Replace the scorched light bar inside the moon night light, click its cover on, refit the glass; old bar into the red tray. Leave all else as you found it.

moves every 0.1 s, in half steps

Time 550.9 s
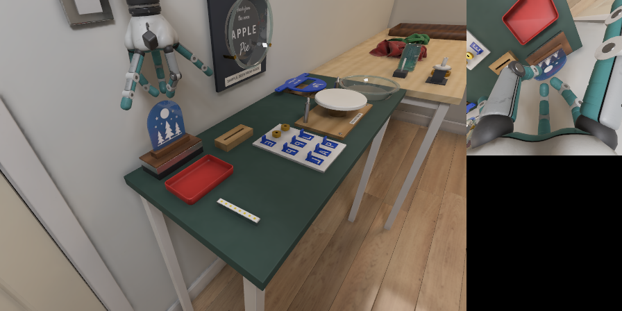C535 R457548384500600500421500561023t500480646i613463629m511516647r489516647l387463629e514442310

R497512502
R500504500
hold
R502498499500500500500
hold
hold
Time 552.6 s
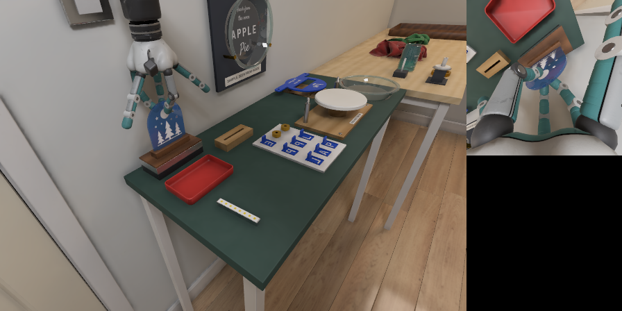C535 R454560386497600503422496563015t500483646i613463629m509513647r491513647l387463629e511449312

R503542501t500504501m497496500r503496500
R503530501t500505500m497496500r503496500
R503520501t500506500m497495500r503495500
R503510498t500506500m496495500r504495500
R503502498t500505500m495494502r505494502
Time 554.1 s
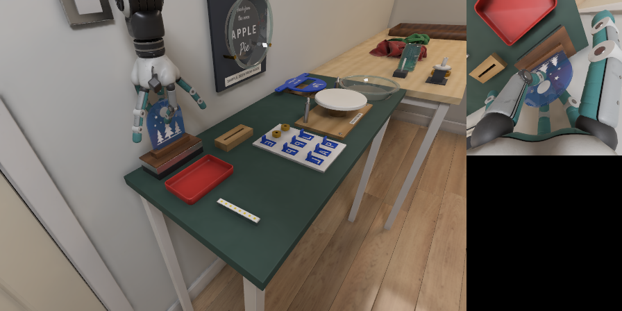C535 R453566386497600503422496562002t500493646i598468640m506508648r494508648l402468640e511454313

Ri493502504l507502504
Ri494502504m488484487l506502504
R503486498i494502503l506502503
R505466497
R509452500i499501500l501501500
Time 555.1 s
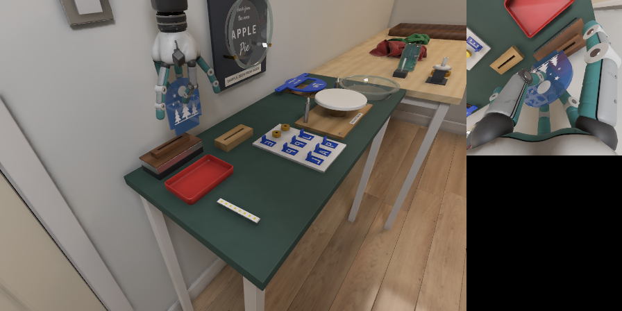C535 R468556393495600504423494564002t500493646i588471645m506508648r494508648l412471645e518445314

R591510545504504503500
R591510545504502503500
R589512545504502503500
R582514541504504503500
R570518536504504503500
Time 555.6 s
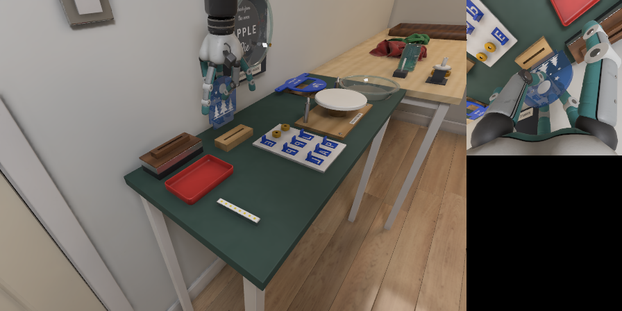C535 R491560405493599508425490566002t500493646i588471645m506508648r494508648l412471645e529444320

R555522529t500518488m489485489r512482486
R536526519
R516528507
R502520503501502502500
hold
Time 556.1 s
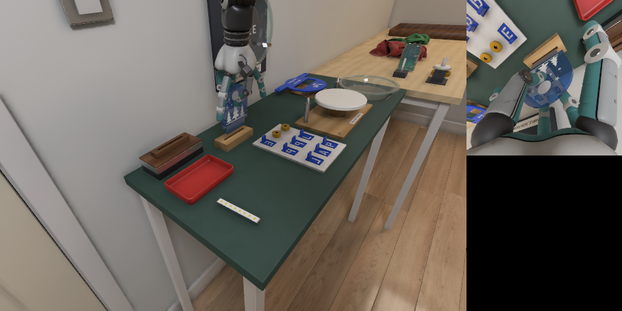C535 R497567409492599508426489566002t500493646i588471645m506508648r494508648l412471645e532449323

hold
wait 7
R501498497
hold
R501498497
Rt500518487m489486489
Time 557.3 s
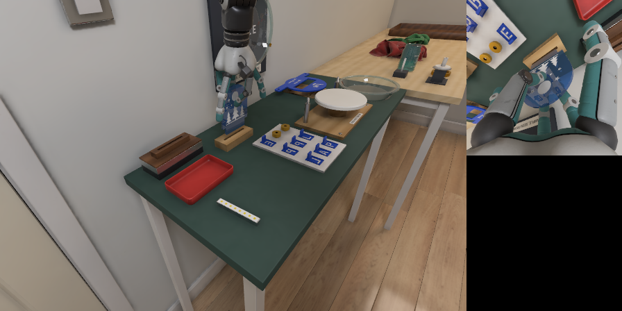C535 R496567409492599508426489567002t500493646i588471645m506508648r494508648l412471645e532449323

hold
R502498499
R500502500500498500500
R498506501500496500500
R496508500500496500500
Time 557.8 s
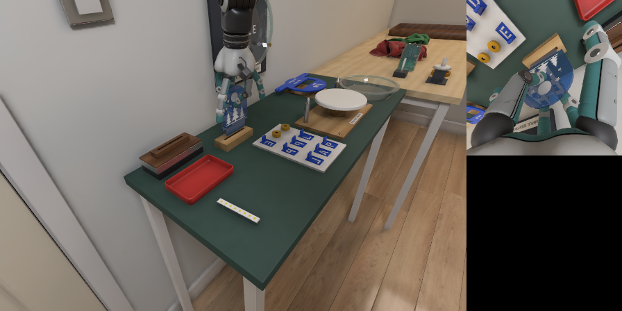C535 R496568409492599508425489565002t500493645i588471645m506509648r494508648l412471645e532450324

R497506499
R500506500m490486490r513481485
R502506499
R502508499
R502508499
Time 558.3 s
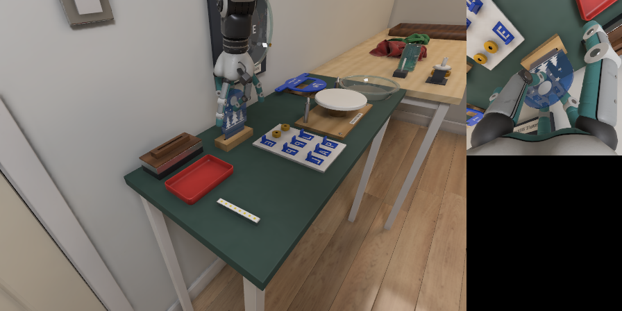C535 R496571410492599508425489565002t500493645i588471645m506509648r494508648l412471645e532452324

R503508498501500502500
R504510495502500503500
R501496497500500500500
hold
R500498500499500498500
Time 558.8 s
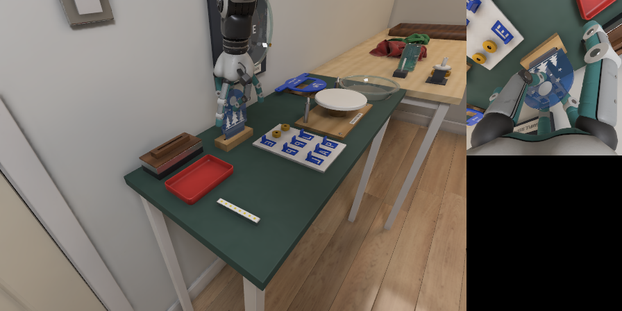C535 R495571410492599509425488565002t500494645i588471645m506509648r494508648l412471645e532453324

hold
hold
hold
R503490496
R503486496
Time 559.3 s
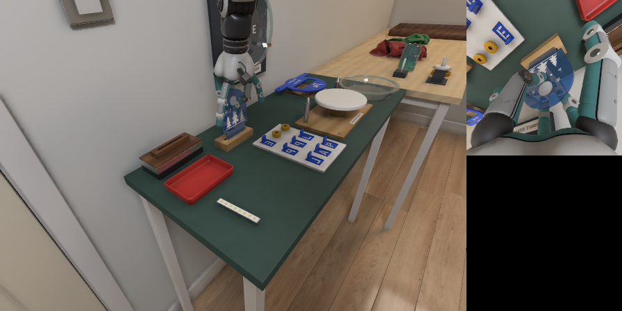C535 R496570409492599508425488565002t500494645i588471645m506509648r494508648l412471645e532452324

R502486499
hold
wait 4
Rm490486490r514481484
hold
hold
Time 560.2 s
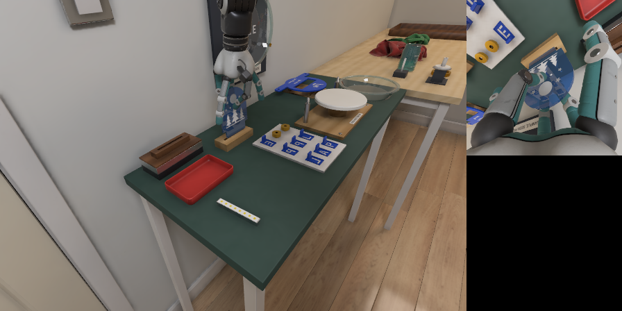C535 R496569409492599508425488565002t500494645i588471645m506509648r494508648l412471645e532451324

R503492496507496508500
R504488495513494516500
R505490497511496512500
R503494498
hold
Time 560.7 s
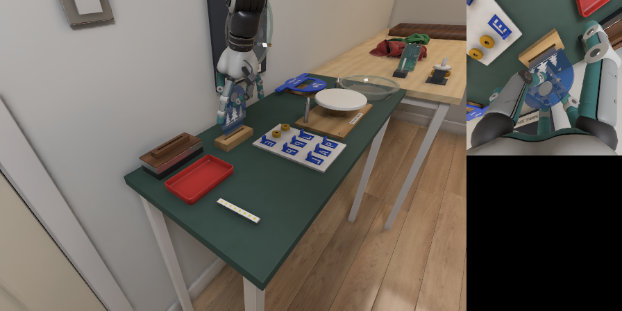C535 R496568409484598515424479562002t500494645i588471645m506509648r494508648l412471645e534446323

hold
hold
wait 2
R501500497
R501504497
R501508497500502500500
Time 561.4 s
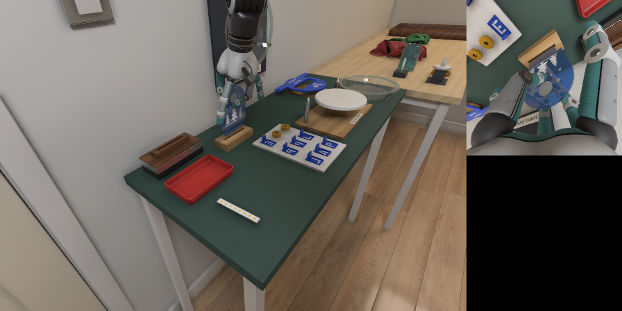C535 R496568409485598514424479562002t500494645i588471645m506509648r494508648l412471645e534446323

R502508499
R502508499t500517488m490487490r514480483
R502510499
R503510498501500502500
R503508498
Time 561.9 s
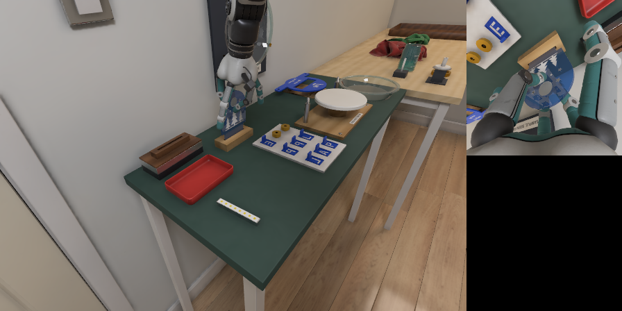C535 R496572409484598515425479562002t500494645i588471645m506509648r494508648l412471645e534448324

R503508498501500502500
R503508498499500503500
R503508498500500504500
R503508498
R503506498
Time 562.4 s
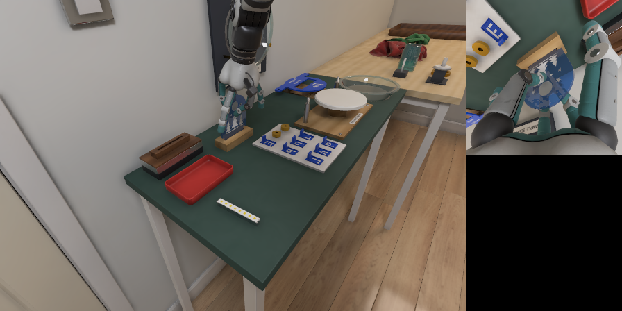C535 R496575409482597515425477562002t500494645i588471645m506509648r494508648l412471645e534450324

R502502499
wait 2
Rt500514491m492490493r512483487
R502500499t500505497m497496498r505493496
Rt500499500m500501500r500501500
hold
Rm500500499r500500499
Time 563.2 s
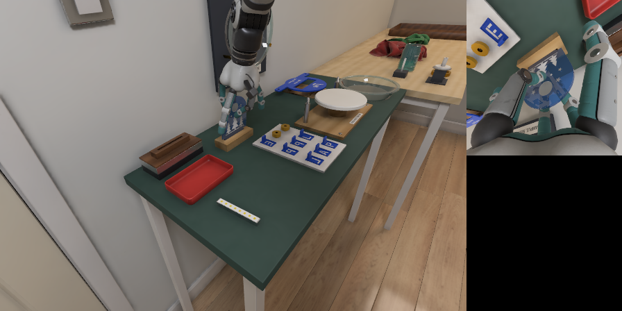C535 R496575409482597515425476562006t500492645i588471645m507511649r493510649l412471645e534450325

Rt500499499m500500499r500500499
Rt500497499m501501499r499501499
Rt500492500i507498497m504505499r497504499l493498497
R501498497t500488501i515495491m504506499r496506499l485495491
Rt500492502i516495491m503504499r496505499l484495491
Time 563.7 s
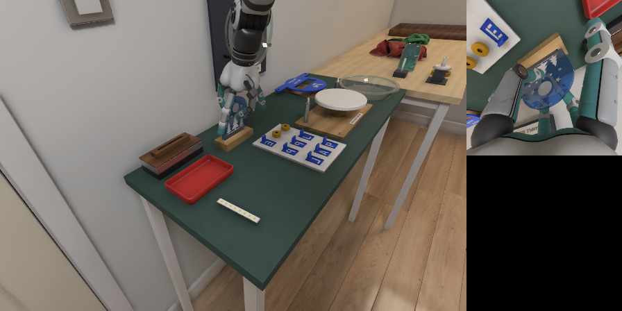C535 R496576409482597515425477562016t500484645i595469642m510514647r491513647l406469642e534451325

Rt500497501i515496490l485496490
Rt500500501i511497492r499501500l489497492
R503486498
R510458492
R510430485i503499497l497499497
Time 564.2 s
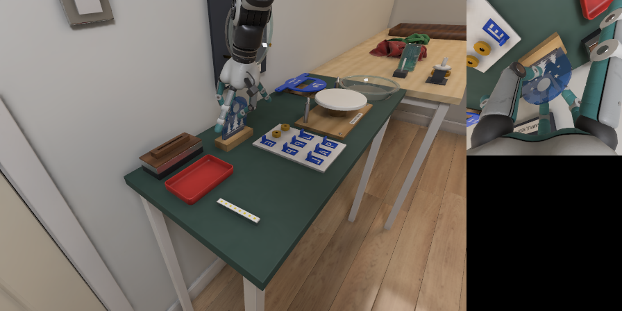C535 R497572409482597515425477562022t500481647i611464631m511516647r489516647l389464631e535447324

R505408481499500498500
R480414472496498497500t500497500m502502500r498502500
R439438465495498496500t500494500m504505500r496505500
R408466457494498494500t500494500
R397482454493498492500r498503500
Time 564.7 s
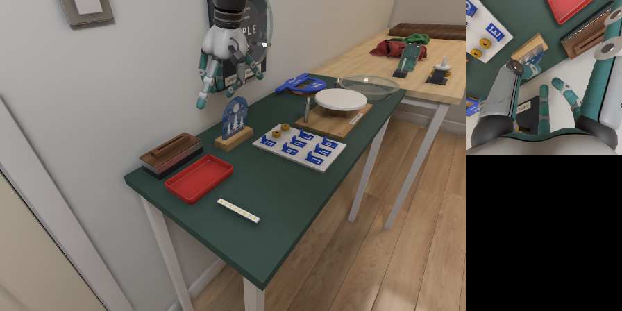C535 R486554401485598512424480562031t500476647i613464629m514519647r486519647l387464629e531436316

R400500455493500492500
R405522457496500493500
R413544459494498494500
R424560462494498494500
R437566469495498496500
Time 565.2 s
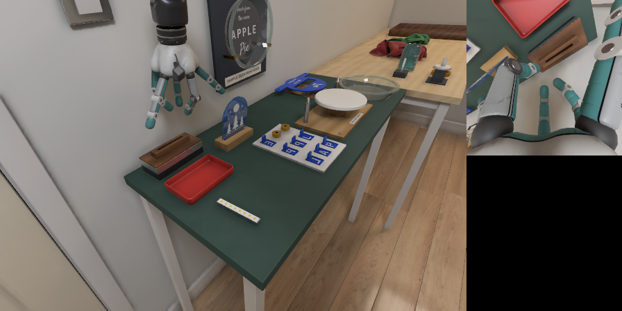C535 R461563390492599507422489562034t500475647i613463629m515521647r485520647l387463629e516447314

R452562476495498496500
R469552485
R484542493499500498500
R496528497
hold
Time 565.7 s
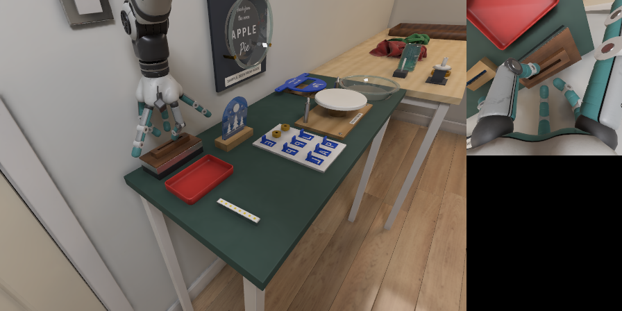C535 R453576386495600504422494562034t500475647i613463629m515521647r485520647l387463629e510460314

hold
R502496499
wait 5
R504498500
hold
hold
hold
